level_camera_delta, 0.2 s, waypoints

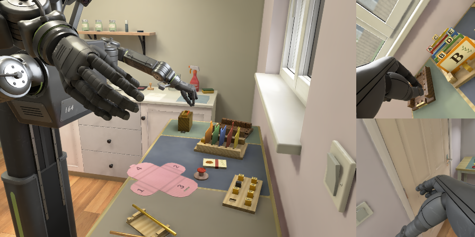R -60 88 362, 81 57 12, 16 -2 -99, 81, tips 13 -10 103, 18 89 104, 3 90 105, -11 90 102, -24 88 86. L 67 352 1190, 29 95 12, -93 25 26, 0, tips 13 -36 105, 14 -45 106, 5 -37 62, -8 -34 55, -18 -32 50. Base. Camera 513, 0 34 94, 100 -1 0

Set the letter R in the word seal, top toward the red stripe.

R500500500500500500500 L501501496502513496503t500511500i499491500m500500500r500500500l500500500 B500500500
